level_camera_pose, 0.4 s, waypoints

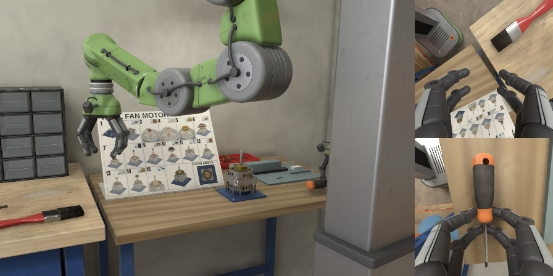R 447 396 1248, -12 99 -5, -33 0 94, 18, tips 18 -16 145, 18 19 145, -18 7 145, -18 -4 144. L -270 218 951, 0 100 0, -98 0 18, 52, tips 18 34 147, 18 -34 147, -18 -34 146, -18 34 146. Base. Camera 423, 0 19 98, 100 -1 0
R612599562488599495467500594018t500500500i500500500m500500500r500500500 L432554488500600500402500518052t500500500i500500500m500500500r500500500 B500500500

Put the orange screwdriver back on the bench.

R612602562489599496467500594003t500512495i500480492m500483491r500516492 L432554488500600500402500518053
